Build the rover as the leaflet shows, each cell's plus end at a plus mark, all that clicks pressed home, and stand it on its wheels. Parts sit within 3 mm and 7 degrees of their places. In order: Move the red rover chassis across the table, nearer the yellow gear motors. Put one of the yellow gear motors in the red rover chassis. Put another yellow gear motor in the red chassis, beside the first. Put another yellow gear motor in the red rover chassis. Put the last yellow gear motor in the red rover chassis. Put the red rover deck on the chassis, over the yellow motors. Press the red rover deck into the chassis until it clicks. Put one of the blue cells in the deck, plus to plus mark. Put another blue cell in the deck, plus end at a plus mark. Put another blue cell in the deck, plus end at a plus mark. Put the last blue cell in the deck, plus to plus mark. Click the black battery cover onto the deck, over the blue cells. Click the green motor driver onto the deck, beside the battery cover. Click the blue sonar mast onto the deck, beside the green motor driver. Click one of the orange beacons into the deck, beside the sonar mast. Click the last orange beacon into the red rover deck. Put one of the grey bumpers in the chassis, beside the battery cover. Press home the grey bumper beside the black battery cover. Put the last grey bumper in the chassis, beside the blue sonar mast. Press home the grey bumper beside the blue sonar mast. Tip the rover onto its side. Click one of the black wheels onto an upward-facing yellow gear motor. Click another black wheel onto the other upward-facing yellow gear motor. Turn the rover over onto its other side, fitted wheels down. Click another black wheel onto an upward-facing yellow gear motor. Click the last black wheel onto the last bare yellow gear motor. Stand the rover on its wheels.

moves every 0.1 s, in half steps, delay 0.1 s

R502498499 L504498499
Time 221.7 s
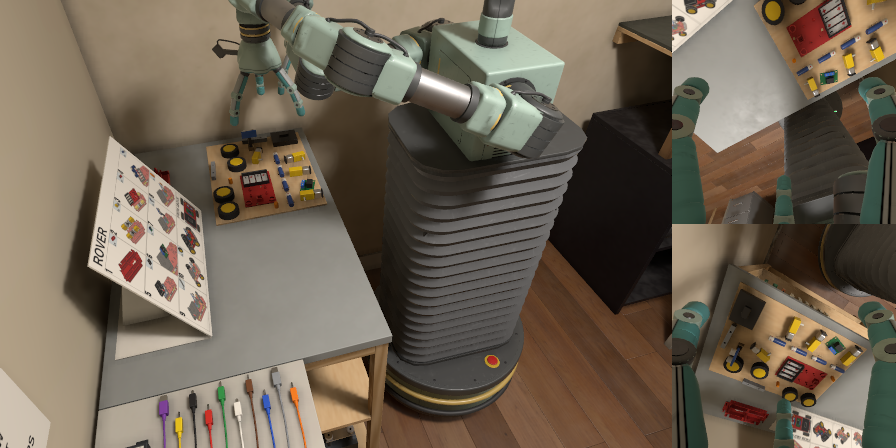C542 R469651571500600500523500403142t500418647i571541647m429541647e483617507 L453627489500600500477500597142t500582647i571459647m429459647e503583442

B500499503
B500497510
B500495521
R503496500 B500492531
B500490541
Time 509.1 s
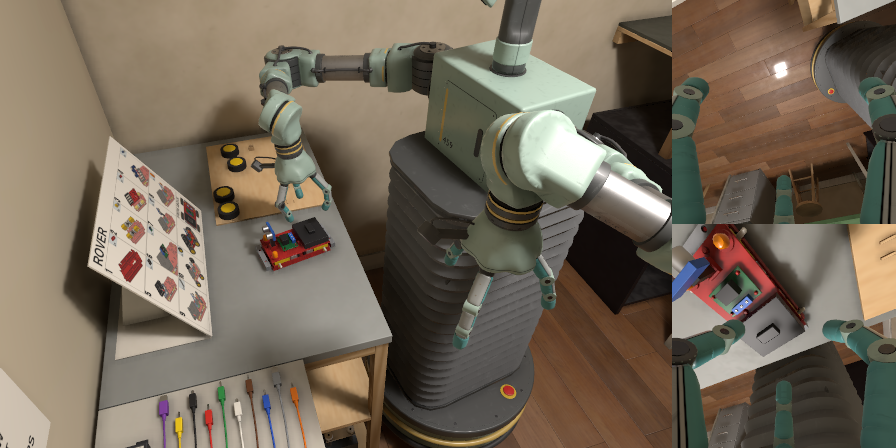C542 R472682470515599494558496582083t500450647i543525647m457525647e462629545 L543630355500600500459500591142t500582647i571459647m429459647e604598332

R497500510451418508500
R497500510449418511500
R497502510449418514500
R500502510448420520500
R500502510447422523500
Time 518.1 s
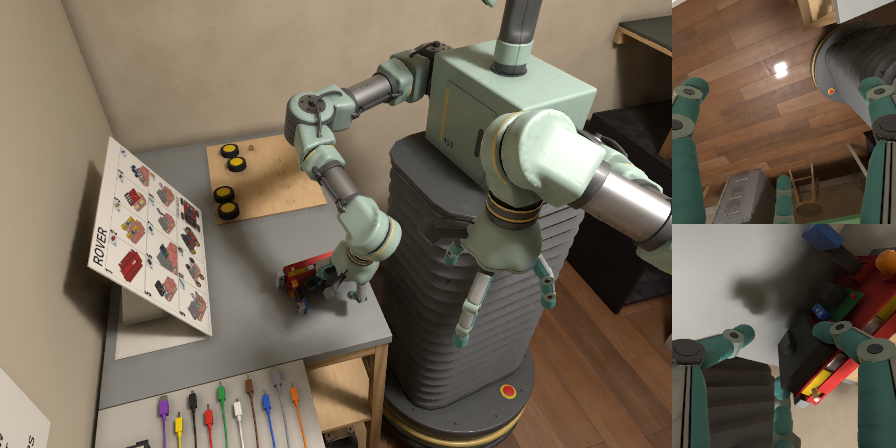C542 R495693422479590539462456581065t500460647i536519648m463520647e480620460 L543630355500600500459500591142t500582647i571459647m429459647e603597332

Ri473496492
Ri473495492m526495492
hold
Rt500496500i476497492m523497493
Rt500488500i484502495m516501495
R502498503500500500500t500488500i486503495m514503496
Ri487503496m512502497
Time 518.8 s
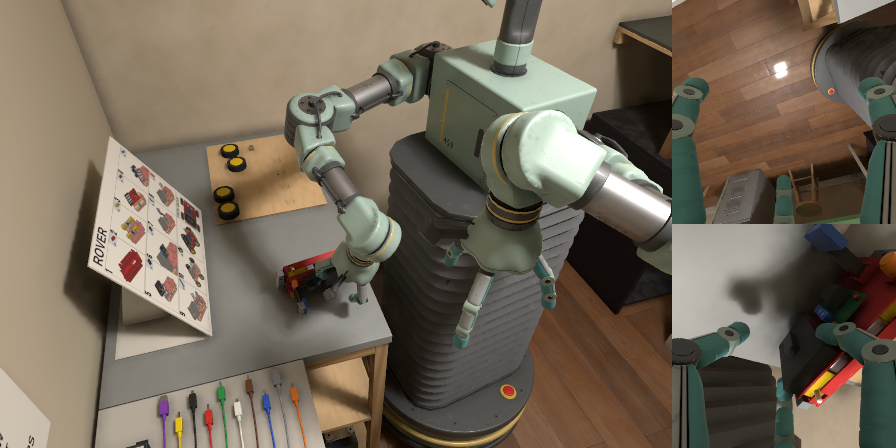C542 R495694421479590539461456581075t500450647i537523646m464523646e480621460 L543630355500600500459500591142t500582647i571459647m429459647e603597332

Ri488503497m510502498
Ri490502498m509501498
Ri491501498m507501498
Ri493501499m506501499
Ri494501499m505501500
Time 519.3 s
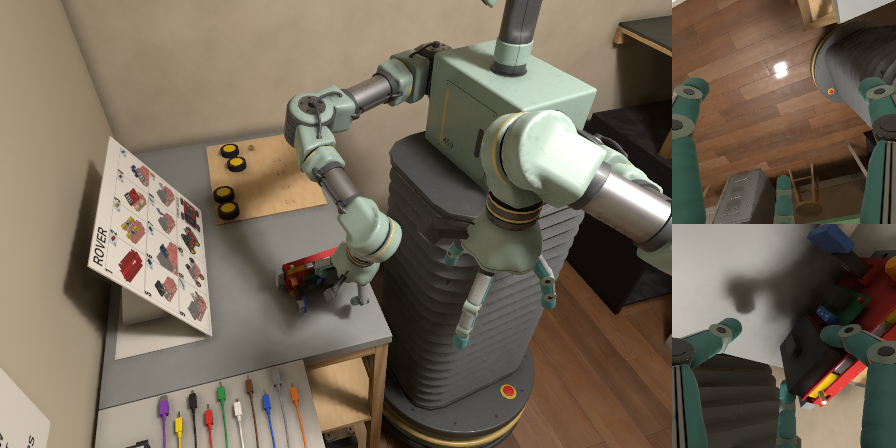C542 R495694422479590539461456581080t500447647i537526646m463527645e480620460 L543630355500600500459500591142t500582647i571459647m429459647e603597332

Ri496501500m503501500
Ri497501500m502501500
Ri499502500m501500500
Ri500502500m500500501
Ri501502500m499500501
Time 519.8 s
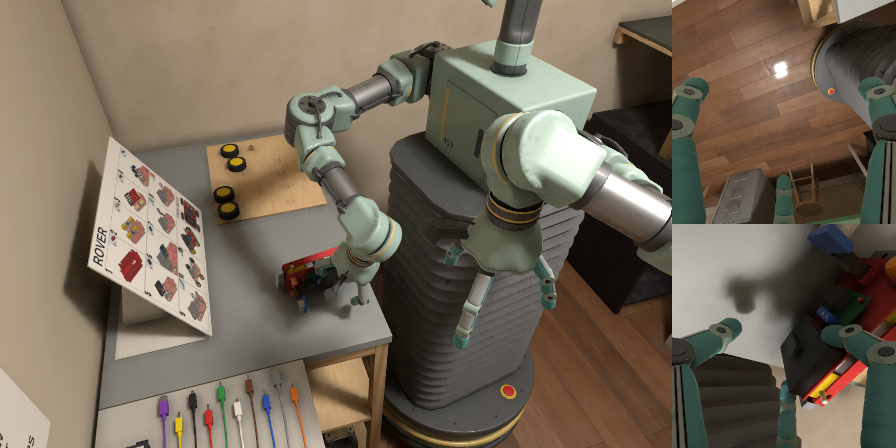C542 R495694421479590539461456581082t500447647i538527646m462528646e480620460 L543630355500600500459500591142t500582647i571459647m429459647e603597332

Ri503502501m498500501
R501498502t500498499i505502500m494499500
R503500498t500498500i506502500m493499500
R506502491i507502500m494500500
Ri507502500
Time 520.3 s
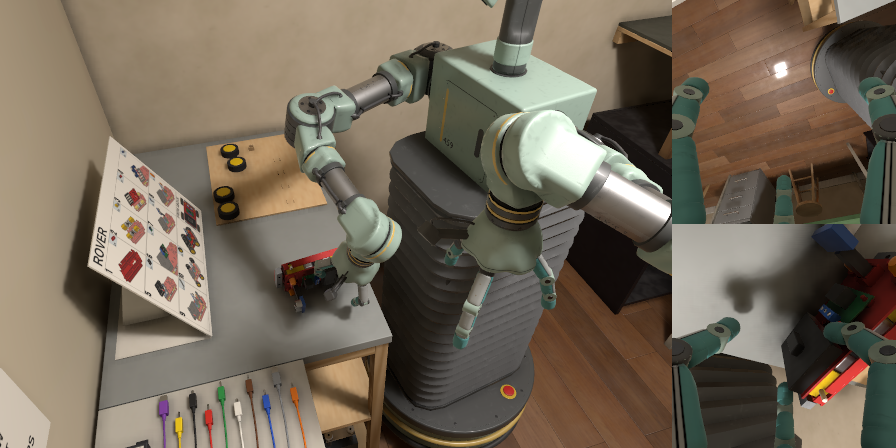C542 R495694421479590539461456581089t500446647i543527647m455527647e480621460 L543630355500600500459500591142t500582647i571459647m429459647e603597332

R504500495i507501500m498500500
hold
Ri505500500
hold
hold
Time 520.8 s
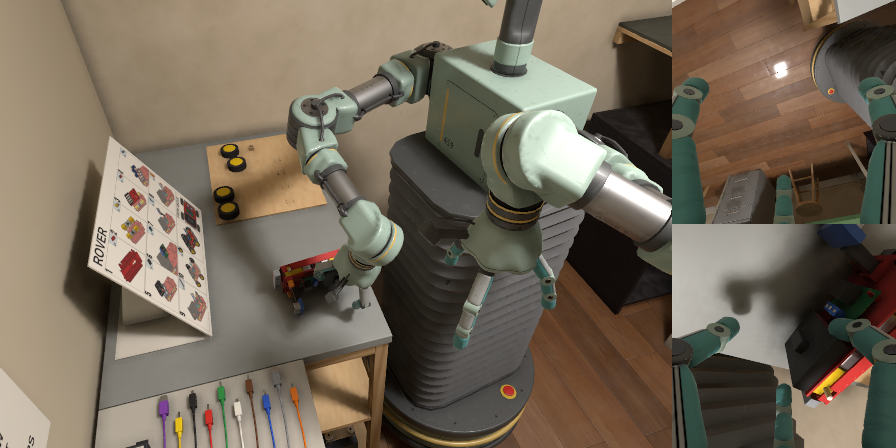C542 R496694420479590539462456581093t500445647i547528647m453527647e481621459 L543630355500600500459500591142t500582647i571459647m429459647e603597332

Ri504499500
R503486498
R506466491
R508440487
R509418491i499500500
R506404498i497500500
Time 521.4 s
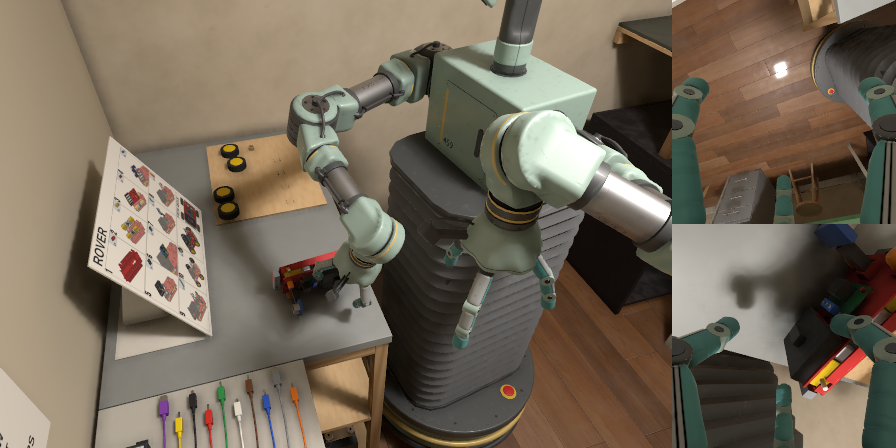C542 R496689418479590539461456581094t500445647i550527647m453527647e482616458 L543630355500600500459500591142t500582647i571459647m429459647e603597332

R502396503
R491400519500502500500t500508500i493497500m507496500e493434522
R479408539496504501500t500511500i490494500m510494500
R461430569493508500500t500511500i490494500m509495500
R443458599490512500500t500509498i487493498m513493498
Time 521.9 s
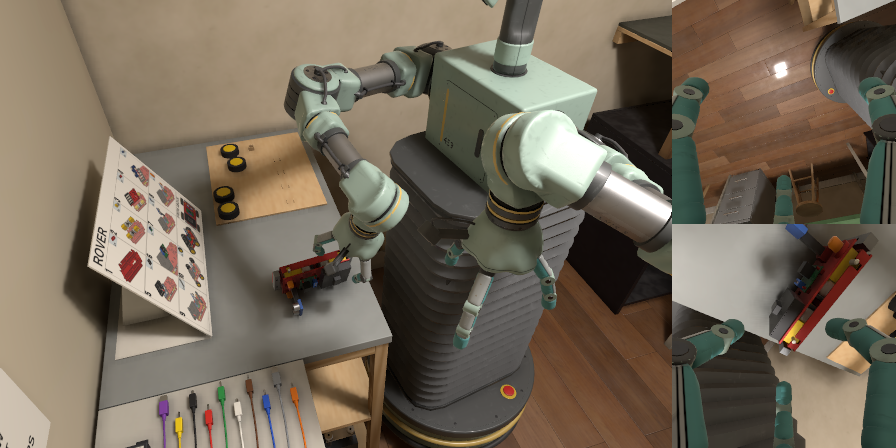C542 R495671421479590538462457582077t500454647i541523647m460523647e479603464 L543630355500600500459500591142t500582647i571459647m429459647e603597332

R431482620488516501500t500502500i498499500m502499500
R423496630488518501500i500501500
R423500633487518499500i502501501e430512653
R423502633487516499500e440516660
R423504633487516499500
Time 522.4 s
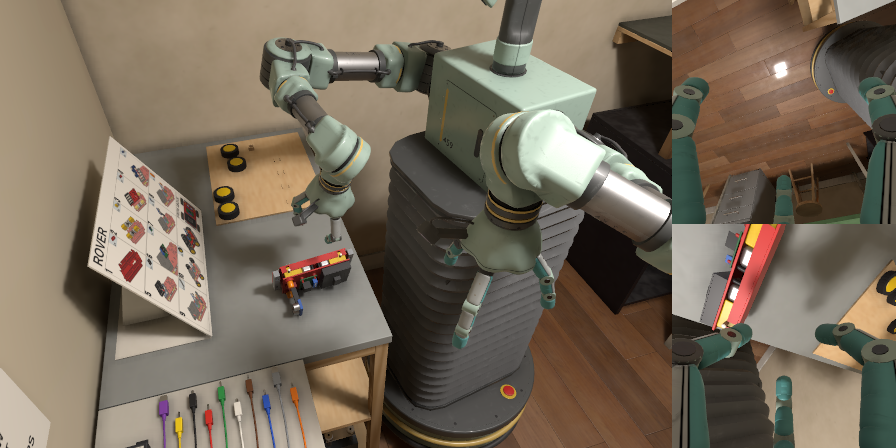C542 R482667441482593533470463588068t500458647i536521646m464521647e467601486 L543630355500600500459500591142t500582647i571459647m429459647e603597332

R423504633488518501500
R423504633488518501500
R424502635487518499500
R424502635487518499500
R422504636487518499500
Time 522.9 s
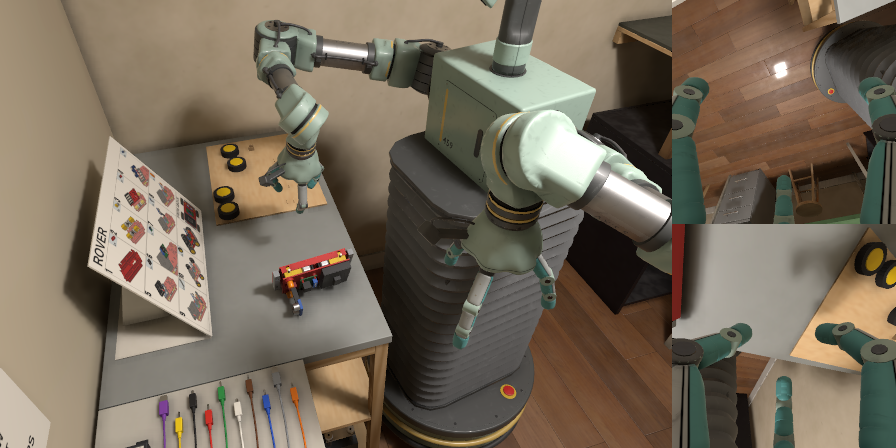C542 R466669469487596526482472594068t500458647i536521647m464521647e460604526 L543630355500600500459500591142t500582647i571459647m429459647e604598332

R421504634487518499500
R423504633487516499500
R423502633489516498500
R423504633489518498500
R423504633489518498500
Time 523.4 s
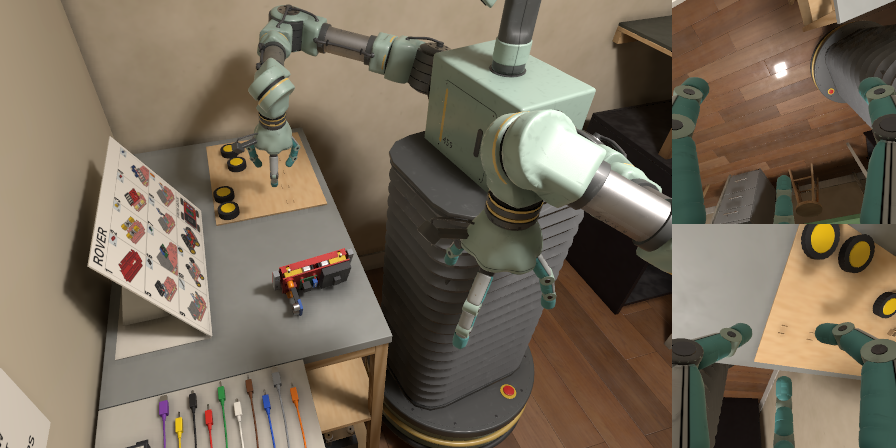C542 R450670495490598519493481598068t500458647i536521647m464521647e467607556 L543630355500600500459500591142t500582647i571459647m429459647e604598332

R423504633489518498500
R421504634489518498500
R421502634489518498500
R423504633489518498500
R423504633489518498500
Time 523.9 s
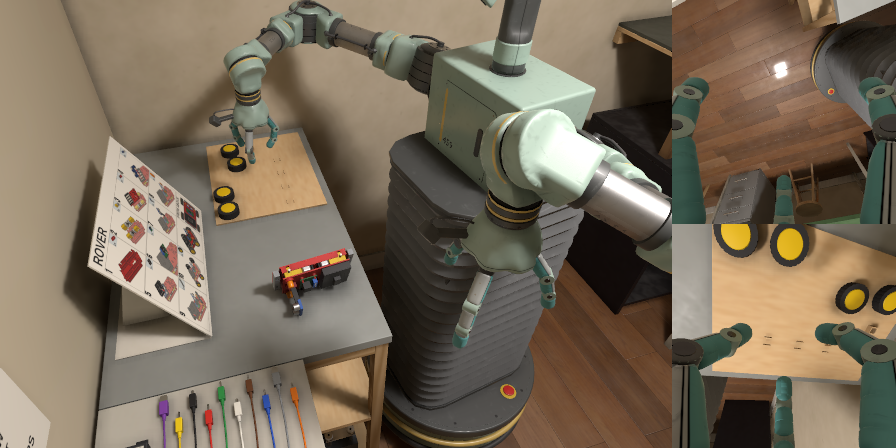C542 R435671521494599512505489599068t500458647i536521647m464521647e478611574 L543630356500600500459500591142t500582647i571459647m429459647e603598332

R423504633490518497500
R423504633490518497500
R423502633490518497500
R423504633490518497500
R429514624490518497500
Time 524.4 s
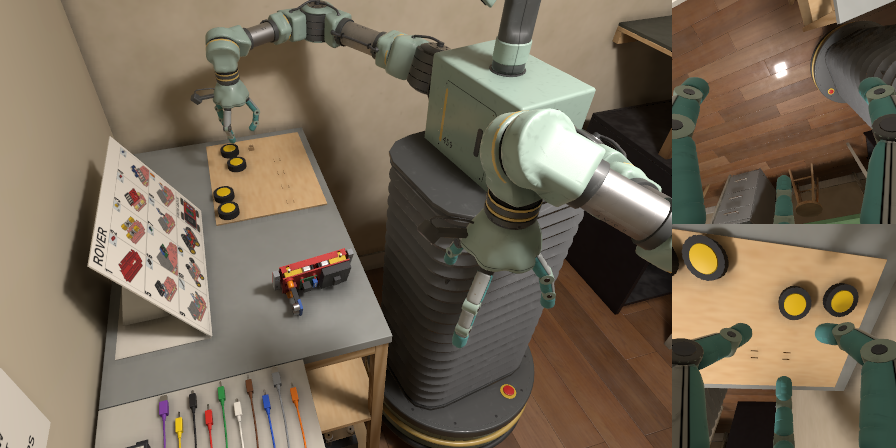C542 R419672547498600505517496598068t500458647i536521647m464521647e481613579 L543630356500600500459500591142t500582647i571459647m429459647e603598332

R437536608492516499500
R453562582494512499500
R471586552
R487598526
R498598511
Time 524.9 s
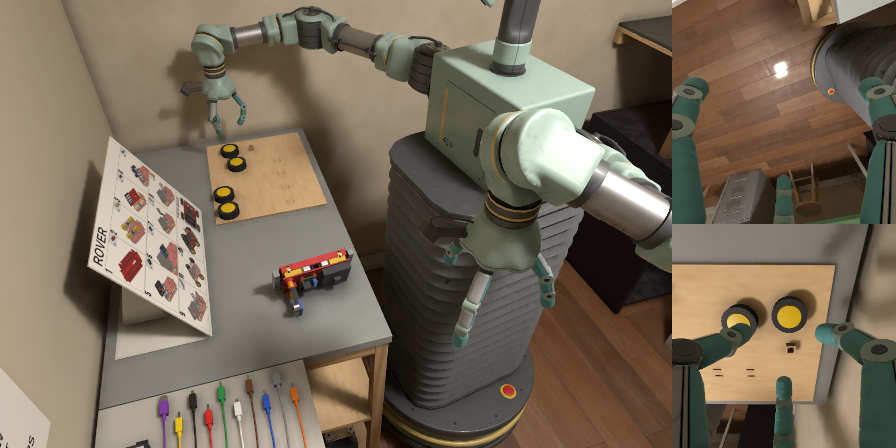C542 R409681564501600500525500597068t500458647i536521647m464521647e478617576 L543630356500600500459500591142t500582647i571459647m429459647e603598332

R501578502
hold
R503520500
hold
hold
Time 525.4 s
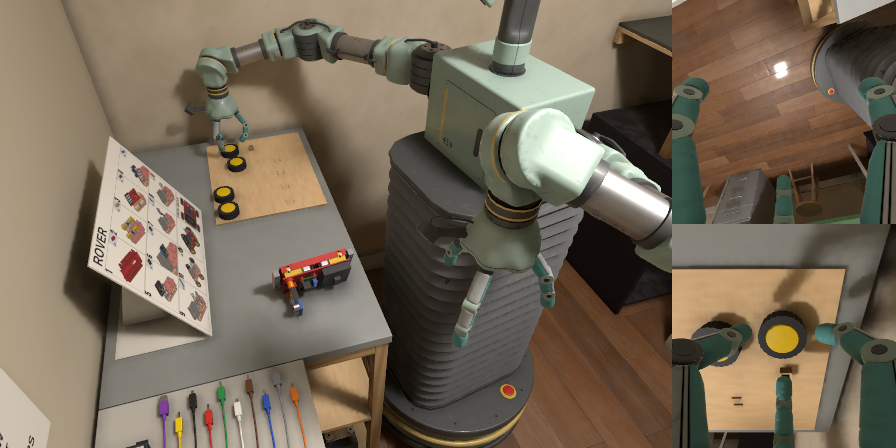C542 R408695566500600500526500597068t500458647i536521647m464521647e477623575 L543630356500600500459500591142t500582647i571459647m429459647e603598332

hold
hold
hold
R503496498
R504494495
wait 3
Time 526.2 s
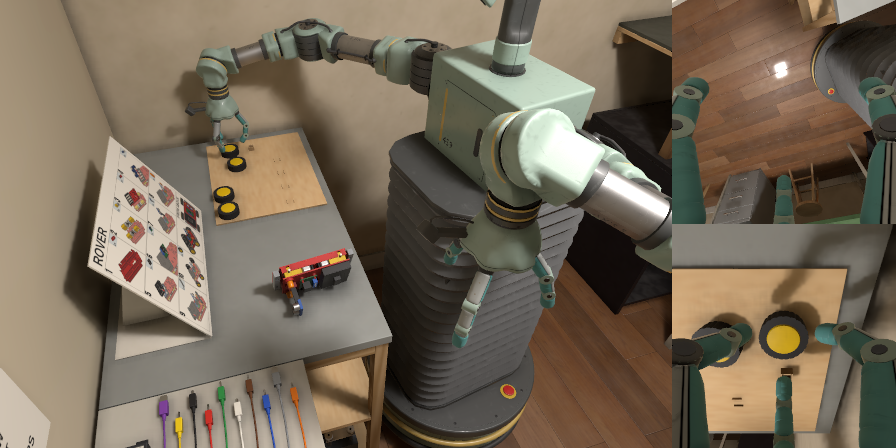C542 R408695565500600500526500597068t500458647i536521647m464521647e477623575 L543630356500600500459500591142t500582647i571459647m429459647e603598332

hold
R500518500
R500536500
R500546500
R502542499
R502526499
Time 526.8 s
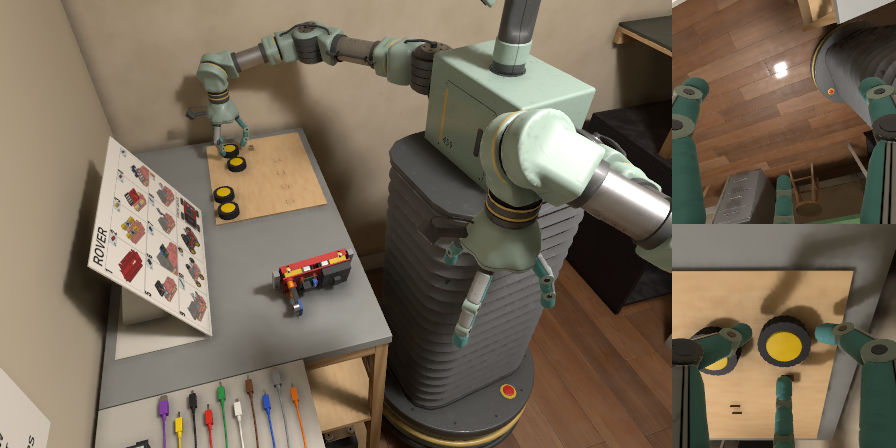C542 R408700565500600500526500597068t500458647i536521647m464521647e476626574 L543630356500600500459500591142t500582647i571459647m429459647e603598332

R503512500
hold
Rt500505500i496498500m504498500
Rt500512500i489494500m511494500
Rt500512500
